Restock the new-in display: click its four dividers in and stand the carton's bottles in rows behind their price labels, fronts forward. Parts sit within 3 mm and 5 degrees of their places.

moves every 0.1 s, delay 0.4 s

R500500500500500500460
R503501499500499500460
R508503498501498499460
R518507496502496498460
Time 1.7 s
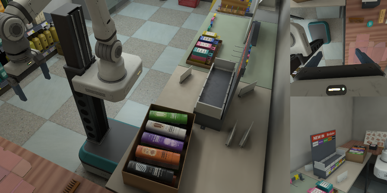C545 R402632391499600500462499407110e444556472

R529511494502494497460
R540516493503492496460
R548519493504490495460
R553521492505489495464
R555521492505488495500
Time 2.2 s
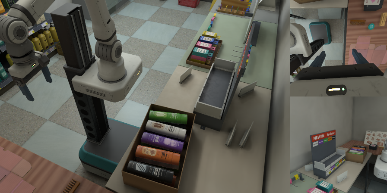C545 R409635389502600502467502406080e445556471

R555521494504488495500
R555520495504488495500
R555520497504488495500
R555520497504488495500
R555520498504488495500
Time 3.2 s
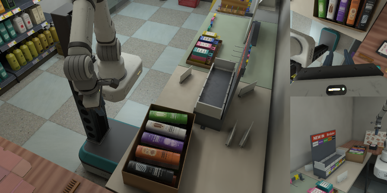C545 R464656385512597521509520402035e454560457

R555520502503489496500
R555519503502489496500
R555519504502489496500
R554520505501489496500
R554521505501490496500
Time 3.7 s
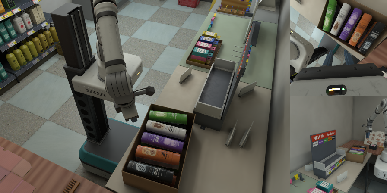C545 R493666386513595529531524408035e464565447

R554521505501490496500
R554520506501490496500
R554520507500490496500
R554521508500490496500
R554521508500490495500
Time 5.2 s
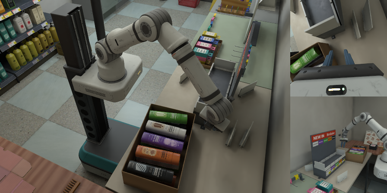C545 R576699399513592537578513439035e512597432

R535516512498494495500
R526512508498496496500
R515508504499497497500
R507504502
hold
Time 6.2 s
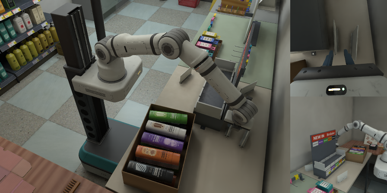C545 R604712407518591536589500454035e527615435

R511499500500502500500
R521498500500504500500
R529498499500506500500
R534497500500507500500
R534497501500507500500
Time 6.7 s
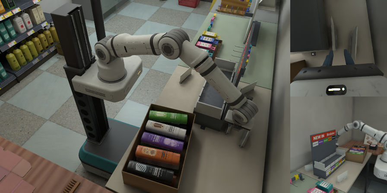C545 R606711407519591536588500453035e528616435

R528497502500506499500
R520498502500504499500
R511498501
R504499500499501500500
hold
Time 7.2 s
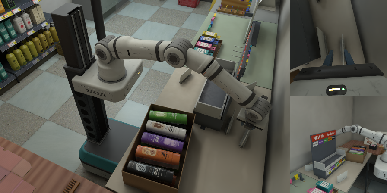C545 R622710407523591533582500443035e534629437

R500500500500501500500
R500500500
hold
hold
R500499500
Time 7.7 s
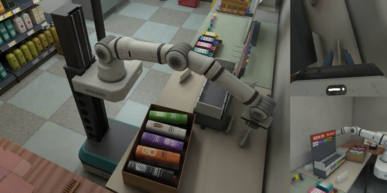C545 R625710408524592532581500441035e536631437

hold
R500501500
R499503500
R500507500
R500512500
R500518501500499500500
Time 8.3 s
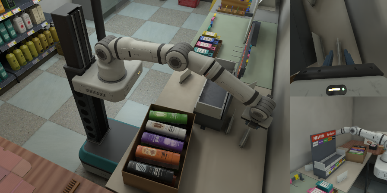C545 R625710408524592533581500441035e535631437

R499523501
R499527500
R499529500
R500526500500500500481
R500520500
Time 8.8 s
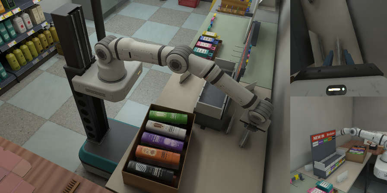C545 R625717408524592533581500442035e536636437

R500513500
R500507500
R500504500
hold
hold
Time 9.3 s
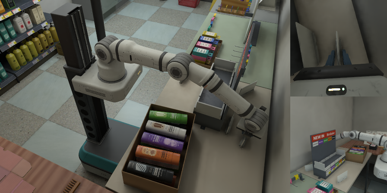C545 R625729408523592533581500442016e537644436

R500499500500500499484
hold
R499499500500500500500
hold
hold
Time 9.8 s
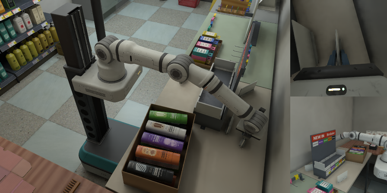C545 R625730408524591533581500442016e537645436

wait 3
R500496500
R499492499500501500500
R496484497500503500500
R492477493500505501500
R486468489500508501500
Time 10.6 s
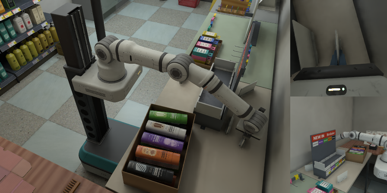C545 R625730408524591533581500442004e537644436

R480465487501512502500
R473462485501515502500
R468462485500517502500
R465460486499518502500
R464459488499519502500
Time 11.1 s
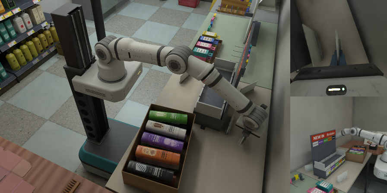C545 R619717404526592530574501432004e533628435

R463459489499519500500
R462461490499518499500
R460465494499517499500
R460470499499517500500
R461477508499516501500
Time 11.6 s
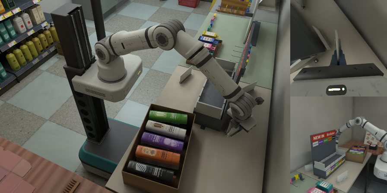C545 R602697397533592520548502412004e519600437

R463483517499516502500
R467490528499517504500
R473495535498517505500
R481499540497517505500
R488502542497518504500
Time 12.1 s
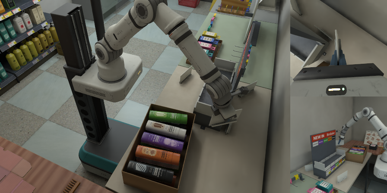C545 R582683398538592507520499402004e502579446

R496504544498518502500
R503507544498518500500
R512510544499517498500
R519513543500516496500
R524517538501514495500
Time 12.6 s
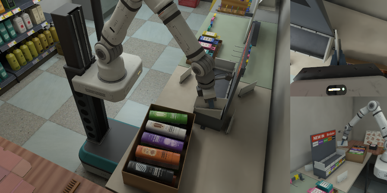C545 R573683418532594492488495401004e495568462

R524521533502512495500
R521522525502509496500
R516520518502506497500
R509515510
R503511504501501498500
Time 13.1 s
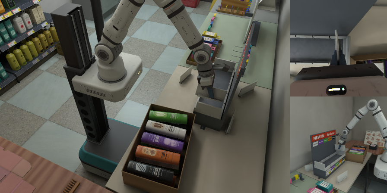C545 R582691439535592483463497407004e502569471

hold
R500502500
hold
hold
hold
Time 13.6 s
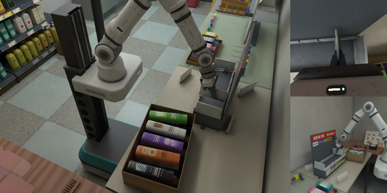C545 R587698444537591483458500409004e508573472

R500500500
R500501500499500500500
R501504500
R501506501
R500510500
R500513500
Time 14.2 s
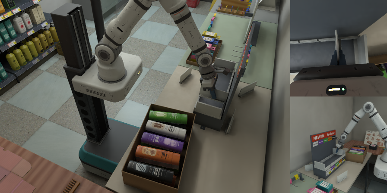C545 R587698444537591483458500409004e509573472

R500516500
R500518500
R499518500
R499518500
R499516500
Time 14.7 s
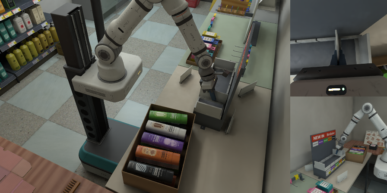C545 R587703444537591482458499409004e513576471

R499518500
R499518500
hold
hold
hold
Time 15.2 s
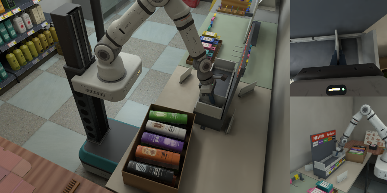C545 R588708444539590482458500409004e515578470

R499512499
R499507499
R499502499
R499499500
R499498500
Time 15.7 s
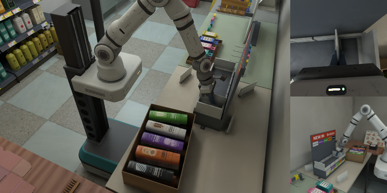C545 R588708444539590482458500409004e515579470

hold
hold
hold
R499498500500500502510
hold
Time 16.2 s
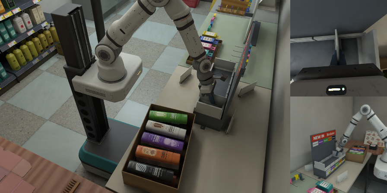C545 R588708444538591482458500409004e515578470

hold
hold
R499501502500500501521
R499496500
R499490499
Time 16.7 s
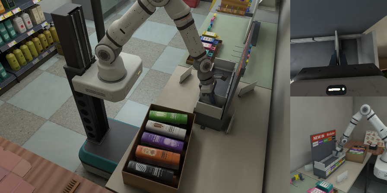C545 R588707444538591482458499409014e514578471

R500479499
R500469499
R497458500500499501500
R492451501500498502500
R486447502500496503500
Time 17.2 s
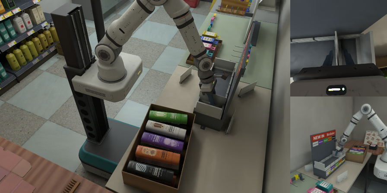C545 R587703444537591482458499409035e512576471

R481447503500494504500
R476449503500492505500
R474449503500491505500
R473449503501491504500
R474448503502491504500
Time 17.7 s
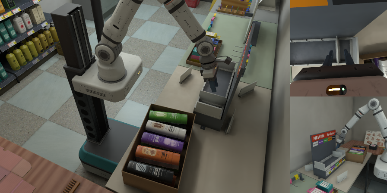C545 R582678444535592483463497407035e494565476

R474449504502490503500
R474450504502489503500
R475453504502490503500
R477458503502491502500
R482469502502493502500
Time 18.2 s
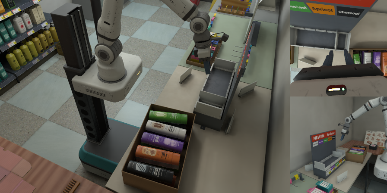C545 R569652446530595490479497402035e472557482

R487478502501495501500
R494488501
R498495500
hold
R500500500
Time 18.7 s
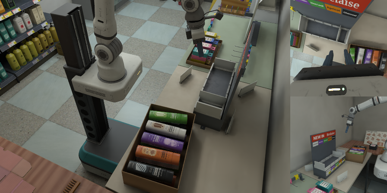C545 R558633448528596497493499400035e459555486

hold
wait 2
R500495500e501495500
R500487500e501487500
R500478500e501480500
R500474500e500478500
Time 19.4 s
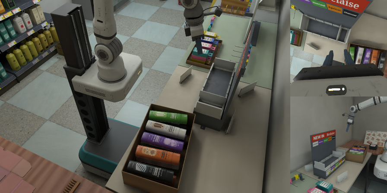C545 R557632448528596497494499400035e458555486

R500473500e500478500
R500477500e500478500
R500483500e502478499
R499492500e502485499
hold
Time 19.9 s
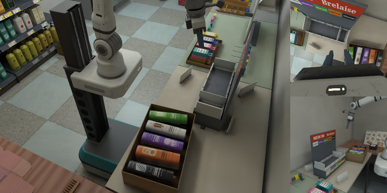C545 R557621448528596497494499400035e458546487

R500500500
hold
hold
hold
B503500500
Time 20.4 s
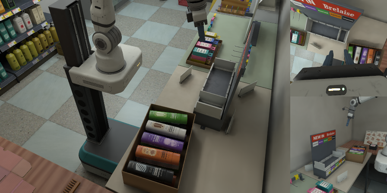C545 R557617448528596497494499400035e458540486

B510500500
B518500500
B525500500
B531500500
B538500501
B544500501
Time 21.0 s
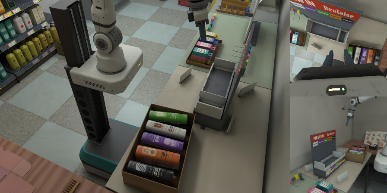C545 R560616447528596497494499400035e462540485

B548500501
B550500501
B552500501
B553500502
B553500502
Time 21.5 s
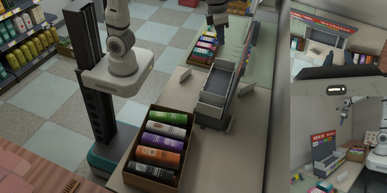C545 R579617439528596497494499400035e480540478

B551500502
B547500502
B542500502
B537501502
B531501502
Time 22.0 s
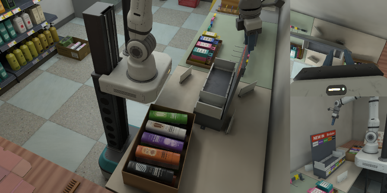C545 R604617429528596497494499400035e505540468

B524501502
B517501501
hold
hold
hold
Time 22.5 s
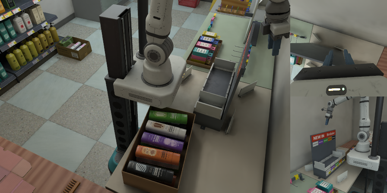C545 R621617423528596498494499400035e522540461

hold
hold
hold
hold
R500504500500498501517 B500500500
